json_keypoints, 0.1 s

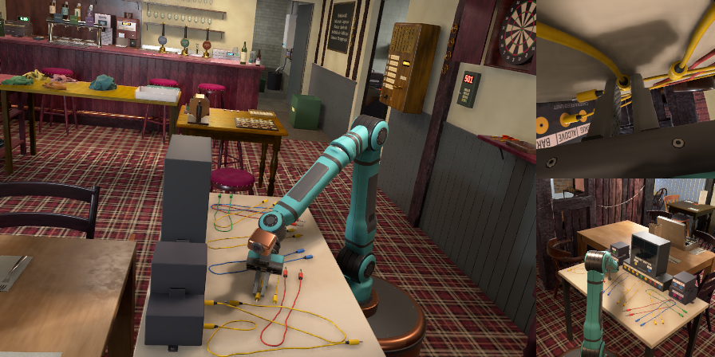R 646 427 17, 35 73 -58, -90 44 0, 12. Camera 1056 1527 767, -32 -89 -32, -95 30 12
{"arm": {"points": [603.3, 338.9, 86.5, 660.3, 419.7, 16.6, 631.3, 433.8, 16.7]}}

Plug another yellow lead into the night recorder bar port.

{"arm": {"points": [602.3, 337.4, 110.7, 656.4, 416.9, 38.1, 638.7, 426.5, 38.2]}}
